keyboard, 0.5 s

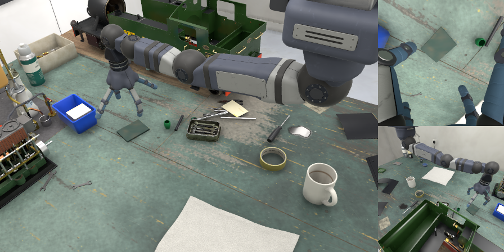R -252 712 922, 0 100 0, 65 0 -76, 115, tips 0 -66 147, 114 0 129, 0 65 147, -114 0 129. Base. Camera 849, -4 67 74, 100 6 0

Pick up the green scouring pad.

> f33
